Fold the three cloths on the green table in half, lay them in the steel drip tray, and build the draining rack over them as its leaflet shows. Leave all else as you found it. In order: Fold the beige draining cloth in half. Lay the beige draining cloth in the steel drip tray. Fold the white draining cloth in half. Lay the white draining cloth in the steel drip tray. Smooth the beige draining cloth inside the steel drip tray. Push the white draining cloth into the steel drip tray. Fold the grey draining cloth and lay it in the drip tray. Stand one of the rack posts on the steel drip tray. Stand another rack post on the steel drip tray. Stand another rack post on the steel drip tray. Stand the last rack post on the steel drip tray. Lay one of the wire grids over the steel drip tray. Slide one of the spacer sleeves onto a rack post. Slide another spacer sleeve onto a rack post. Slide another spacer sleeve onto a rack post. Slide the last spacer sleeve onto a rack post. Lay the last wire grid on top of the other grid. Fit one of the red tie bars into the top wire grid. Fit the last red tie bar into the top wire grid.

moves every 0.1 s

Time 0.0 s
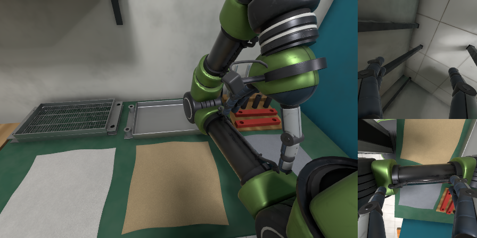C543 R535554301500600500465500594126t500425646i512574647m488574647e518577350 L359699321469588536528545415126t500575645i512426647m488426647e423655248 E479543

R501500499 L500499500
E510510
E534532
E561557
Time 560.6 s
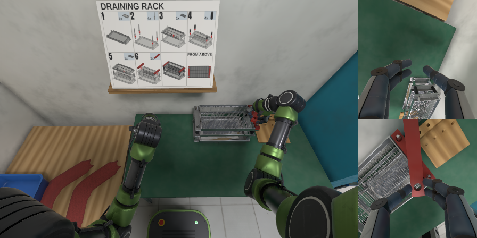C555 R599672372510598518585501448020t500482644i512519646m488519646e574648279 L471663345495596526483474595022t500520645i512481646m488481646e447657244 E500555

R440499493500480500500
R442500494501482500500
R444501494501483500500t500517494i500484494m500484494
R446501495502485500500t500515495i500486495m500486495
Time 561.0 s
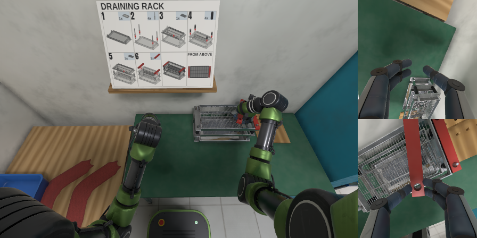C555 R582672370507598520594500466020t500482644i512519646m488519646e568650277 L471663345495596526483474595022t500520645i512481646m488481646e447657244 E500555

R447502495502486500500t500513496i500488496m500487496
R448502496502488500500
R450503497502489500500m500488496
R452503497502491500500
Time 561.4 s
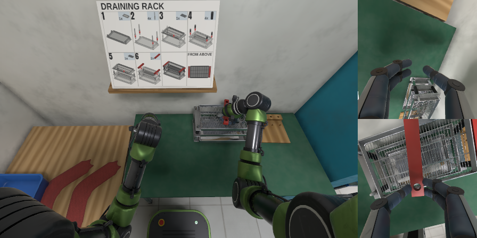C555 R562673369504597523598500483021t500481645i512519646m488518646e562652274 L471663345495596526483474595022t500520645i512481646m488481646e447657244 E500555

R454503497502492500500
R456502498501493501500
R459502499501494501500
R462502499500494501500
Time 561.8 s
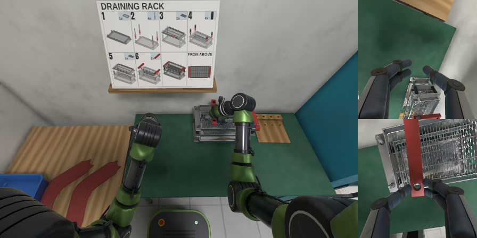C555 R548674368502597525600501491021t500481645i512519646m488518646e559652273 L471663345495596526483474595022t500520645i512481646m488481646e447657245 E500555

R465503500500495500500
R468502500500496500500
R471502500500496500500
R475501500
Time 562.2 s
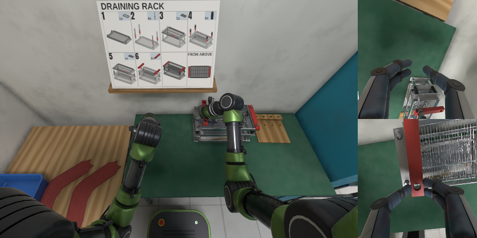C555 R535675369500597525600500497021t500481645i512519646m488518646e556652273 L471663345495596526483474595022t500520645i512481646m488481646e447657244 E500555

R478501500500497501500
R483501500
R487501500501498501500
R492500500
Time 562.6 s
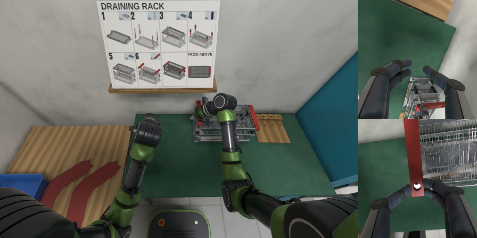C555 R529676369499597525600501499021t500481645i512519646m488518646e554652274 L471663345495596526483474595022t500520645i512481646m488481646e447657244 E500555

hold
hold
R500499499500500500500
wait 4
R501499499
hold
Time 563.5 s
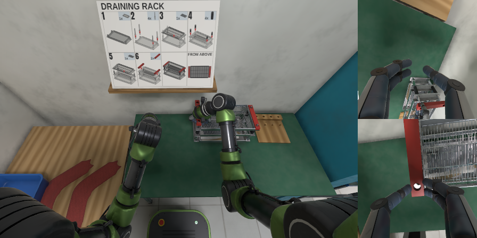C555 R528676369499597525600501500021t500481645i512519646m488518646e554652274 L471663345495596526483474595022t500520645i512481646m488481646e447657244 E500555

hold
hold
R500500499
R501502499500499500500
R502504498500498500500
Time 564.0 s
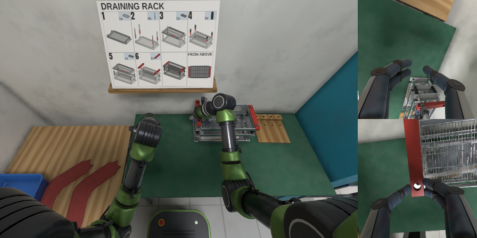C555 R528676369499597525600501500021t500481645i512519646m488518646e554652274 L471663345495596526483474595022t500520645i512481646m488481646e447657244 E500555

R502505498499498500500
R501505499
R500505499499500500500
R500506499499500500500
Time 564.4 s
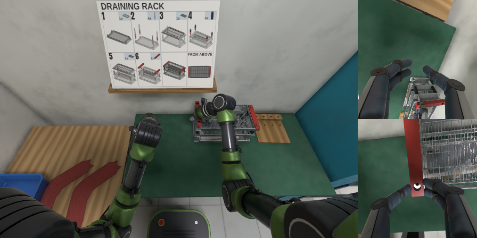C555 R529678369498597524600501502021t500481645i512519646m488518646e554652274 L471663345495596526483474595022t500520645i512481646m488481646e447657244 E500555

R500506499499500499500
R500506499499500500500
R500505499499500500500
R500505499
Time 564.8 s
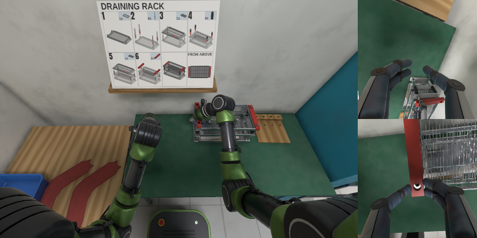C555 R529681369499597522600501502021t500481645i512519646m488518646e554652274 L471663345495596526483474595022t500520645i512481646m488481646e447657244 E500555

R500504499
R500504499
R500504499
R500504499
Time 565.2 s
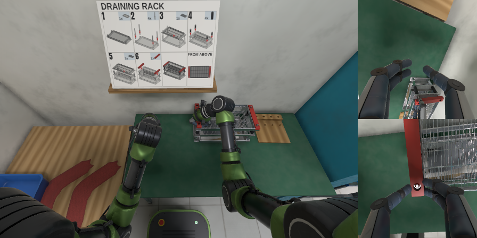C555 R529682369498598522600501502021t500481645i512519646m488518646e554652274 L471663345495596526483474595022t500520645i512481646m488481646e447657244 E500555

R500503499
R500503499
R500504499
R499504499
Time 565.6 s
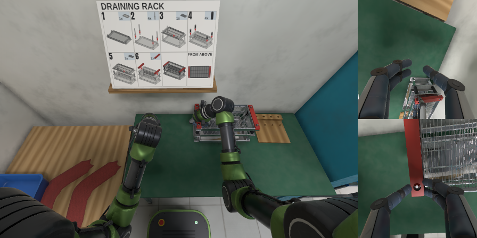C555 R529683369499598522600501502021t500481645i512518646m488518646e554652274 L471663345495596526483474595022t500520645i512481646m488481646e447657244 E500555

R499499499t500517493i500486495m500487496
hold
hold
R500499499
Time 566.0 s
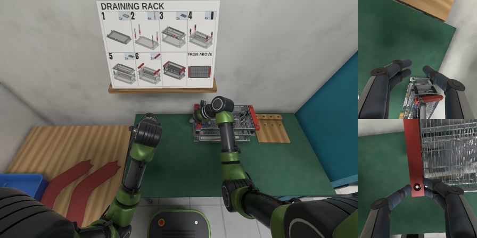C555 R529683369499598522600501502020t500481645i512518646m488519646e554652274 L471663345495596526483474595022t500520645i512481646m488481646e447657245 E500555

hold
hold
Rt500508497i500493497m500493498
Rt500501500i500499500m500499500
R500499499t500499500i500501500m500502500
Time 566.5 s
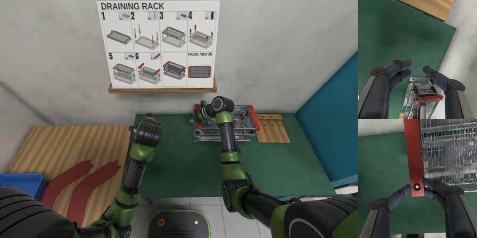C555 R529683369499598522600501502022t500480645i512519646m488519646e554652274 L471663345495596526483474595022t500520645i512481646m488481646e447657245 E500555

Rt500498500i500503500m500503500
Rt500497500i500504500m500504500
Rt500494500i500506500m500506500
Rt500494500
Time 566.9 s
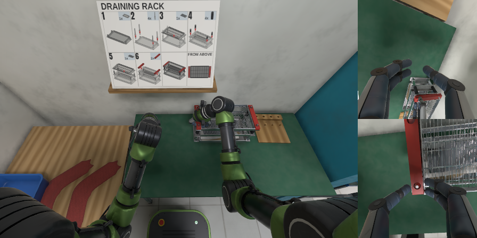C555 R529683369499598522600501502029t500477645i512523646m488523646e554652274 L471663345495596526483474595022t500520645i512481646m488481646e447657244 E500555

hold
hold
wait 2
R500498499
hold
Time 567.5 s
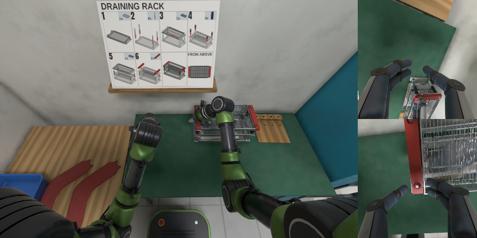C555 R529683369499598522600501502037t500472645i512526646m488526646e554652274 L471663345495596526483474595022t500520645i512481646m488481646e447657244 E500555

hold
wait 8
R499496498t500491500i500509500m500509500 Lt500510500i500491500m500491500
R499493498t500483500i500518500m500518500 Lt500518500i500482500m500482500
R500488497t500475500i500525500m500525500 Lt500525500i500475500m500475500
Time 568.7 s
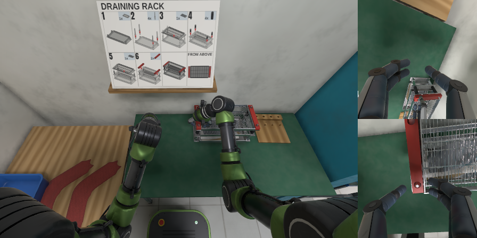C555 R529682369499598522600501502051t500465645i512533646m488533646e554652274 L471663345495596526483474595036t500528645i512474646m488474647e447657244 E500555

R500485496t500473500i500527500m500528500 Lt500527500i500472500m500472500
R501483493t500473500i500528500m500526500 Lt500527500i500473500m500472500
R503483490500501500500t500479501i500520501m500520501 Lt500525500i500476500m500472499
R507483485500502500500 Lt500520501i500477500m500480500
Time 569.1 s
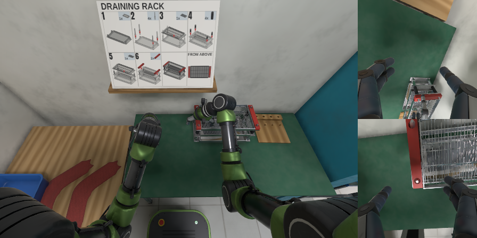C555 R529677367499597522600501502115t500433646i512566647m488565647e554652274 L471663345495596526483474595101t500560646i512442647m488441647e447657244 E500555

R510483481500504500500t500492499i500508499m500509499
R514484476500505500500t500496499i500505499m500505499 Lt500508500m500493500
R517485474500507500500
R520488474500508500500i500502500 Lt500503499
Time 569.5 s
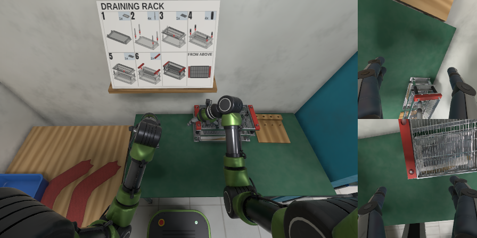C555 R533671360500597523600501496126t500425645i512573646m488573647e555654269 L471663345495596526483474595126t500574646i512426647m488427647e447657244 E500555

R523491477499509500500
R527494481499509499500
R532495483500510499500
R537496485500510500500
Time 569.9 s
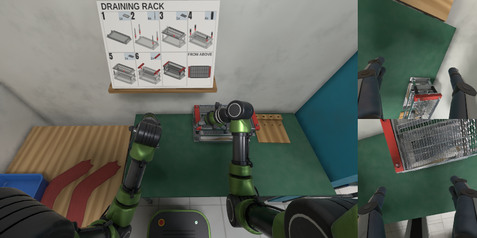C555 R541669354502598522599501487126t500425645i512574647m488574647e557655262 L471663345495596526483474595126t500575645i512426647m488426647e447657245 E500555

R541496486500511500500
R544496488500511500500
R546496490500511499500
R546498491500511499500
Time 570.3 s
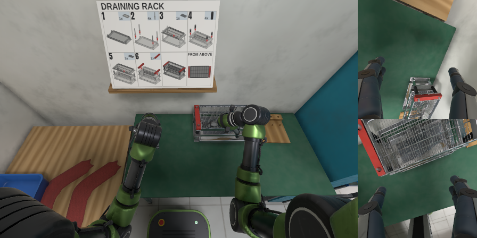C555 R557668350505597522596502473126t500425645i512574647m488574647e559656258 L471663345495596526483474595126t500575645i512426647m488426647e447657245 E500555

R545499491500511499500
R543499492500511500500
R542499492500510500500
R541499493500510499500
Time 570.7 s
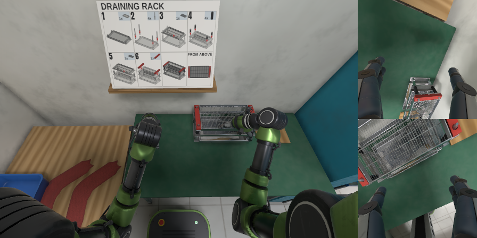C555 R572668347507598521592502461126t500425645i512574647m488574647e561656257 L471663345495596526483474595126t500575645i512426647m488426647e447657245 E500555

R540499494500509499500
R538499495500509499500
R537499495500509500500
R536500496500508500500
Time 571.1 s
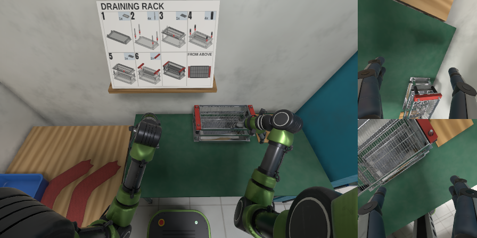C555 R586668346509597520587502451126t500425645i512574647m488574647e563656258 L471663345495596526483474595126t500575645i512426647m488426647e447657245 E500555

R535500496500508499500
R532500497500507499500
R530499497500507499500
R527500498500506500500
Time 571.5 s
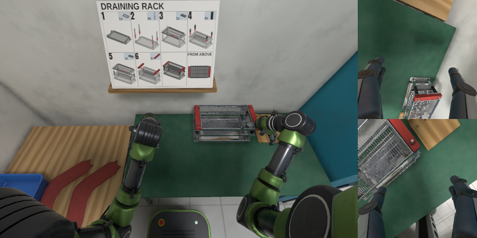C555 R597668345511597519583501444126t500425645i512574647m488574647e566655259 L471663345495596526483474595126t500575645i512426647m488426647e447657245 E500555

R525500499500506500500
R521499499500505499500
R518499499500504499500
R514500499500503499500
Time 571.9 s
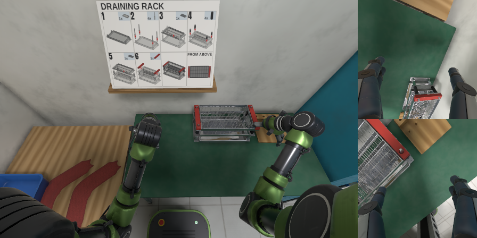C555 R604668345512598518580501439126t500425645i512574647m488574647e569655261 L471663345495596526483474595126t500575645i512426647m488426647e447657245 E500555

R511500499500503500500
hold
hold
hold
